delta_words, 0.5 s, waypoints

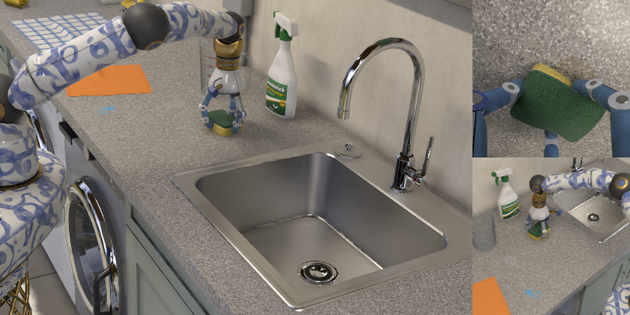R 8 766 1715, 0 100 0, -63 0 78, 60, tips 0 -40 147, 32 18 147, -32 18 147. Camera 1697, 2 45 89, 100 -5 0

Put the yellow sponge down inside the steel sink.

R right 7 down 1 near 54 tipaway 0 close 15t500503499i495497499m504497499
